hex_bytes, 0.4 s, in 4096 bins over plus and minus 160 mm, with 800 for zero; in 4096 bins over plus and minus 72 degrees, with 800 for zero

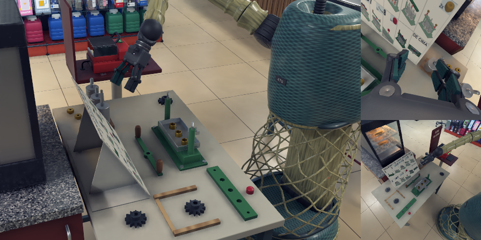R -187 770 1540, -43 77 -48, -75 0 67, 67. Base. Camera 969, 2 51 86, 100 -4 0

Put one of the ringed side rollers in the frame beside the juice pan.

8A2C4681569588E98F6D4800800800
